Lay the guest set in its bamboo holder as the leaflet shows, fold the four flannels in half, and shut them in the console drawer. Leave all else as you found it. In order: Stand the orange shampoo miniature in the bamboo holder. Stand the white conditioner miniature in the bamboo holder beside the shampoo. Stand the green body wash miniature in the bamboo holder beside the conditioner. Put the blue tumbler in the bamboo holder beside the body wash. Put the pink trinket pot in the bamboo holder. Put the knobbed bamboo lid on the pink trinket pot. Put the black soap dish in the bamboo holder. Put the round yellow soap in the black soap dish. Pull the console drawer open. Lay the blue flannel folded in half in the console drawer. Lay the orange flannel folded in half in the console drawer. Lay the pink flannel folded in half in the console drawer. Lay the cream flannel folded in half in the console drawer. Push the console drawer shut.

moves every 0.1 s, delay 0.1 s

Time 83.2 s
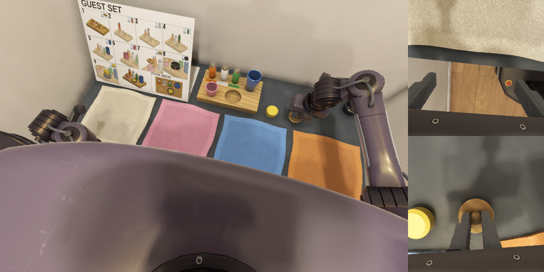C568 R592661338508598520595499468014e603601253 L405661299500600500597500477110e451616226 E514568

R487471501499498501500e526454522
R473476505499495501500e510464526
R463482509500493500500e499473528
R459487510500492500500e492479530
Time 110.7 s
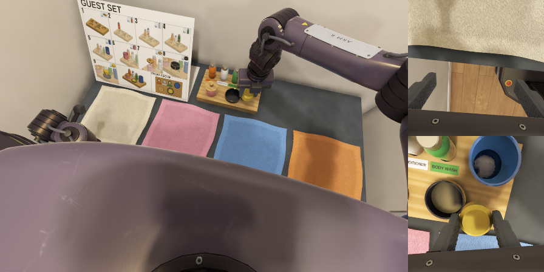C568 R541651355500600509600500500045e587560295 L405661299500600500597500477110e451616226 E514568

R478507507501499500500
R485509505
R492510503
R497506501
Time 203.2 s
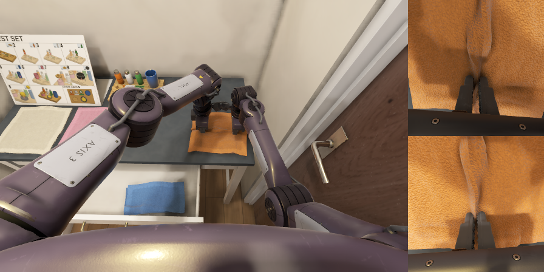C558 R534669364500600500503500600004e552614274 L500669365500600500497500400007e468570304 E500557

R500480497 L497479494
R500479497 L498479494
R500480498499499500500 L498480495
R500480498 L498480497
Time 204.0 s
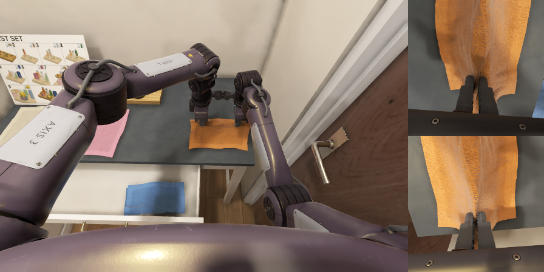C558 R535653362500600500502500600004e551613274 L500652363501600500498500400007e454559309 E500557

R500481498 L499481496500499501500e502482502
R501483497 L499483496e503484502
R501486498 L499486497
R500490498 L498490498
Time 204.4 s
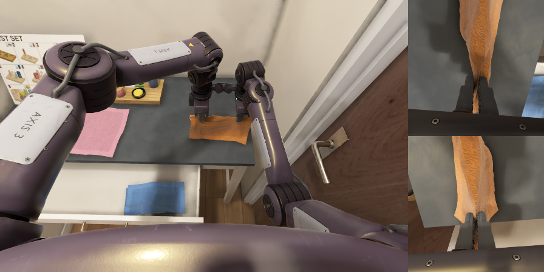C558 R535644362500600500502500600004e551612275 L500644362500600500498500400007e452551310 E500557

R499494499 L498494498
hold
hold
hold
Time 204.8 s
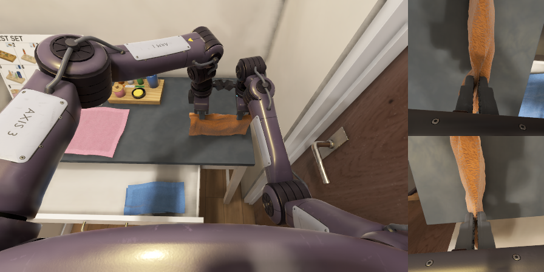C558 R535642362500600500502500600004e551612276 L499641362500600500498500400007e451549310 E500557

L499500498
hold
hold
hold
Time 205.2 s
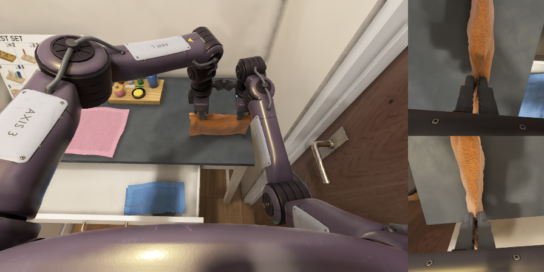C558 R535642362500600500502500600004e550612276 L499642362500600500498500400007e451549310 E500557

hold
hold
hold
hold
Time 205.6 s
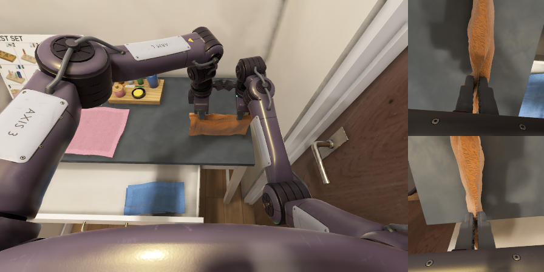C558 R535642362500600500502500600004e550612276 L499642362500600500498500400007e451549310 E500557

hold
hold
hold
hold
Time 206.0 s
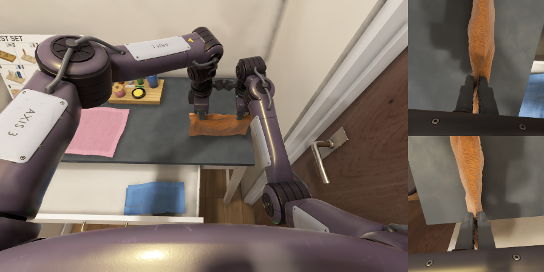C558 R535642362500600500502500600004e550612276 L499642362500600500498500400007e451549310 E500557

B500505500
B499515500
B498527500
R496498498 B497539500
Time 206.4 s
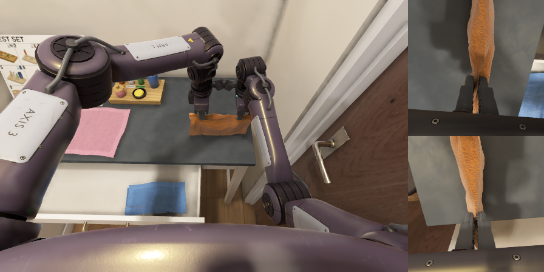C558 R534642362500600500502500600004e548612276 L499642362499600500498500400007e449549310 E500557

B496548501
B495554501
B495558501
B496559500
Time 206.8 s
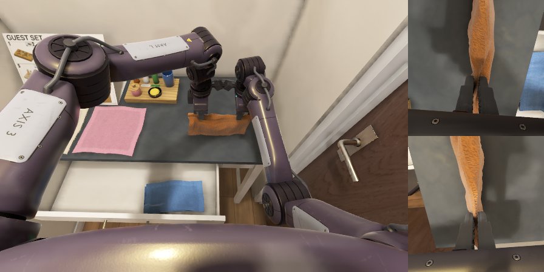C558 R534642362500600500502500600004e550612276 L499642362500600500499500400007e450549310 E500557

B496557500
B496553500
B496547501
B497538501
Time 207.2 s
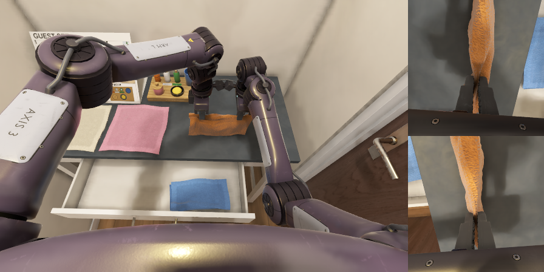C558 R535642362500600500502500600004e551612276 L500642362500600500498500400007e452549310 E500557

B498527500
B499515500
hold
R504500499
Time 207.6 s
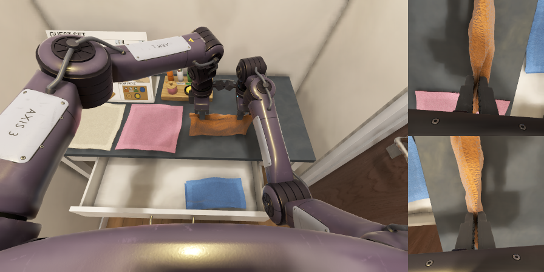C557 R536641362501600500502500600004e553612276 L501642362500600500498500400007e453549311 E500557

hold
hold
hold
L497499498 B500500500
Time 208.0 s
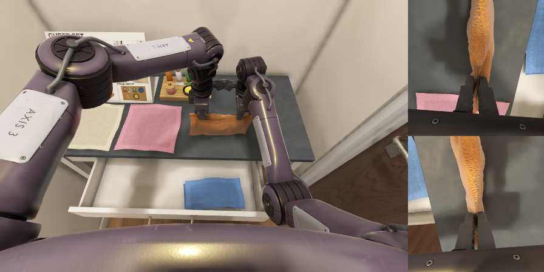C558 R535642362500600500502500600004e550612276 L499642362500600500498500400007e450549310 E500557

hold
hold
hold
hold
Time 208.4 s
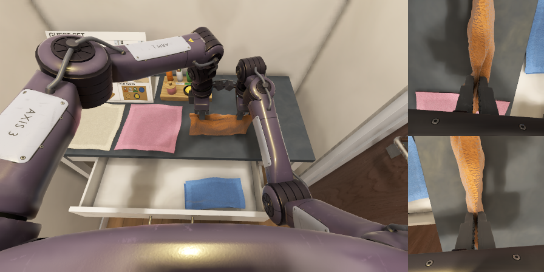C558 R535642362500600500502500600004e551612276 L500642362500600500498500400007e451549310 E500557

R498499494 L498499494
R497500488 L496500488e493497501
R496500482 L495500482e487493502
R495500478 L494499477e483495501
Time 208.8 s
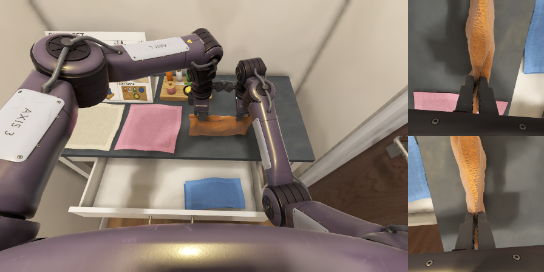C558 R534642359500600500502500600004e550613274 L499642360500600500499500400007e449549310 E500557

R494500475 L494500474e482498500
R494501474 L494501473
R494502473 L494502473
R495502474 L495502474
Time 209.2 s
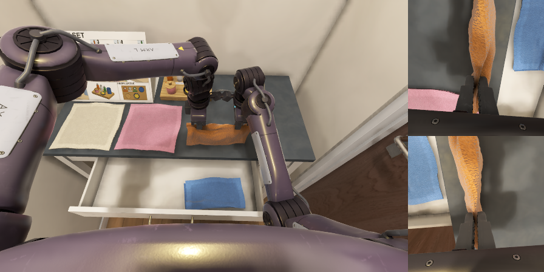C558 R532642349500600500502500600004e551617266 L497642349500600501498501400007e440546310 E500557

R496503474 L496503473
R497504474 L497504473
R498506473 L497506473
R499507474 L499508474
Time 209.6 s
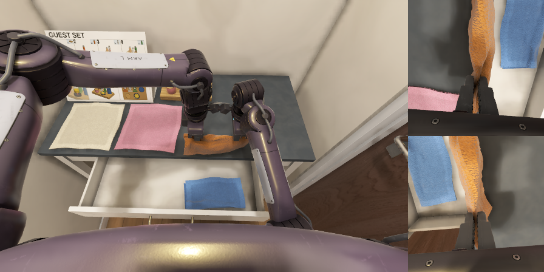C557 R530643338500600500502500600004e552621256 L495643338500600501498501400007e433547309 E500557

R500510476 L500511476
R500515479 L499516479
R500520484 L499521485e499510499
R500522489 L500523490e504511500
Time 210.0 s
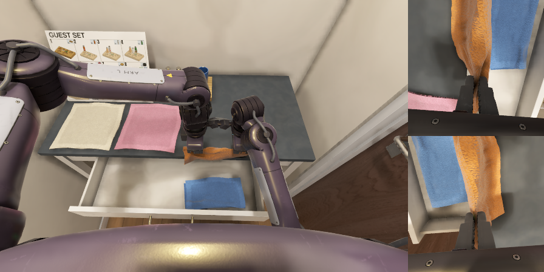C557 R530648328501600500502500600004e554623246 L495649328500600500498500400007e430551309 E500557

R500523493 L500523494
R500522496 L500521496
R500517497 L499517497e500516498
R500511498 L499512498e499513498
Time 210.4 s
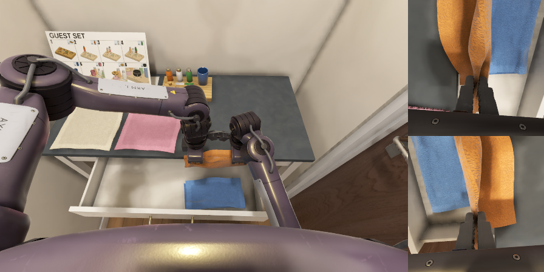C557 R530659325501600500502500600004e556624240 L495660325500600500499500400007e432557309 E500557

R500506498 L499506499e500506499
L500501499500500500500e501500500
hold
L500499499
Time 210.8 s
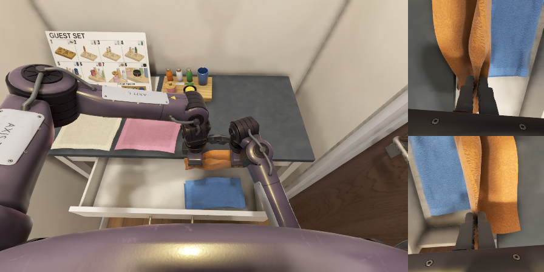C557 R530663324501600500502500600004e557624239 L495663325500600500499500400007e432560308 E500557

hold
hold
L500499500
hold
L500500500
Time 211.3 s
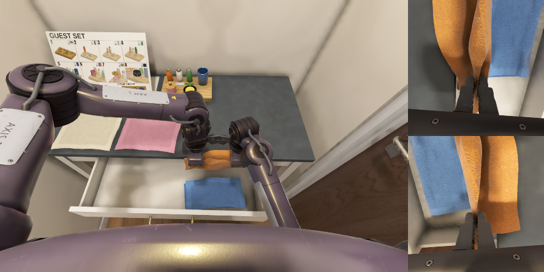C557 R530663324501600500502500600004e557624239 L495663325500600500499500400007e432560309 E500557

hold
hold
L500499499
R500498497 L500498497
R500497494 L500497494
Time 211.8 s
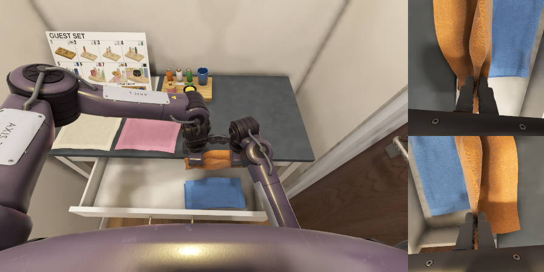C557 R530663324501600500502500600004e557624239 L495663325500600500499500400007e432560309 E500557

R500496491 L499496490
R500495487 L499494487
R500494484 L500493485
R500493483 L500493483
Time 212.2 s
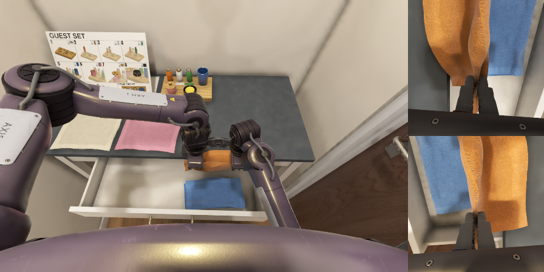C557 R530661320501600500502500600004e558624236 L495662321500600500499500400007e431560308 E500557

R500493482 L499493482
R500493482 L499493483
R500495487 L500494487
R500499496 L500498494
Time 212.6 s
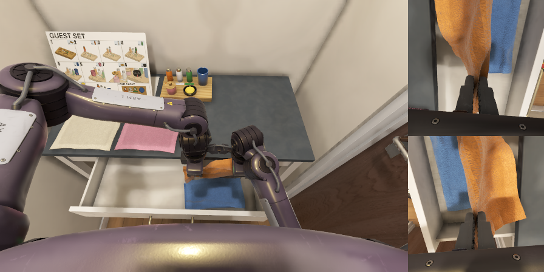C557 R530658313501600500502500600004e560623230 L495659314500600500499500400007e429559308 E500557

R501503505 L500503502
R501506512 L500506510
R500508515 L501508515
R501509515 L501509515
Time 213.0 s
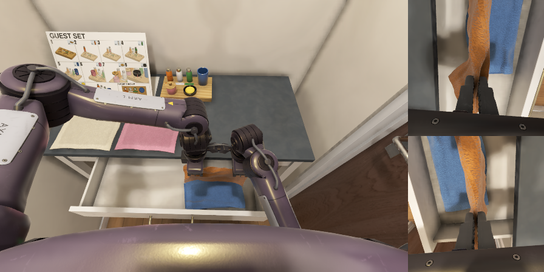C557 R530660316501600500502500600004e559624232 L495660316500600500499500400007e429560308 E500557

R501508513 L500508513
R501508512 L500508512e505501501
R500507510 L500507510e505500501
R500505508 L500505508
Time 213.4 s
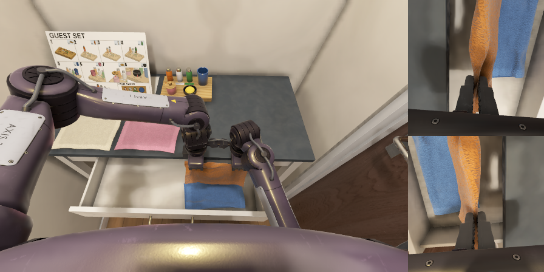C557 R531664322501600499502501600004e558624237 L496664323500600500499500400007e431561308 E500557

R500503505 L500503505
hold
L500500499
hold
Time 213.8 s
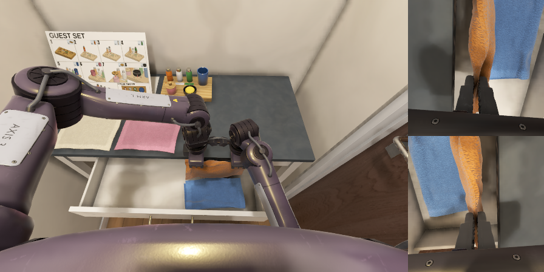C557 R531665324501600500502500600004e557624239 L496666324500600500499500400007e433562308 E500557

hold
hold
hold
hold
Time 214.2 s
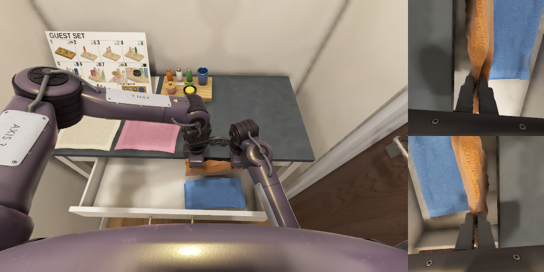C557 R531665324501600500502500600004e557624239 L496666325500600500499500400007e433562308 E500557

hold
hold
hold
hold
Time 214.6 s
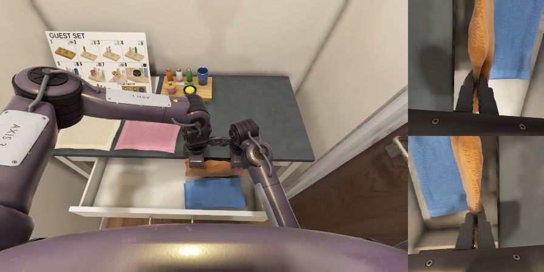C557 R531665324501600500502500600004e557624239 L496666325500600500499500400007e433562309 E500557

hold
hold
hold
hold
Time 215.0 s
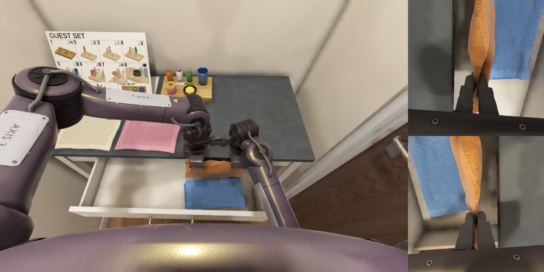C557 R531665324501600500502500600004e557624239 L496666325500600500499500400007e433562308 E500557

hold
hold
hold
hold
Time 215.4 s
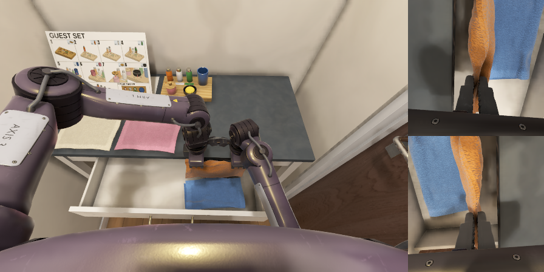C557 R531665324501600500502500600004e557624239 L496666325500600500499500400007e433562308 E500557

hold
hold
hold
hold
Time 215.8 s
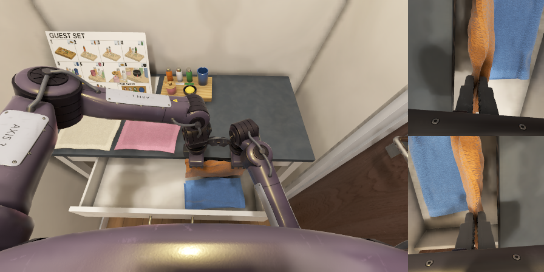C557 R531665324501600500502500600004e557624239 L496666325500600500499500400007e433562308 E500557

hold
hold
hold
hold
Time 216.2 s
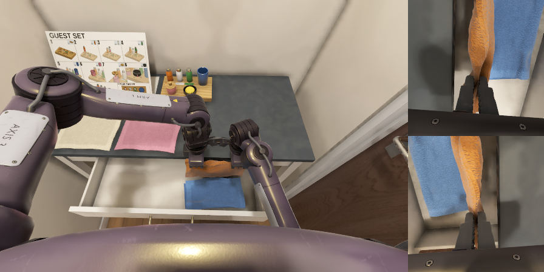C557 R531665324501600500502500600004e557624239 L496666325500600500499500400007e433562308 E500557

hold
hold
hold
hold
